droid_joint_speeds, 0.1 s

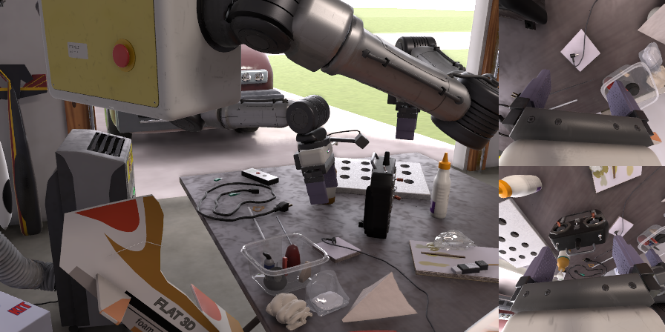R joints 53 43 -51 96 65 -103 -65, 543 -282 264, 0 0 -100, -96 -27 0, 94. L joints 49 -2 -85 94 45 -84 17, 350 -176 148, 7 -24 -97, -96 -28 0, 94. Torso joints 419. Base. Camera -584 -651 553, 77 56 -32, 59 -81 1

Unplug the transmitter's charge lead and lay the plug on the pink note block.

done
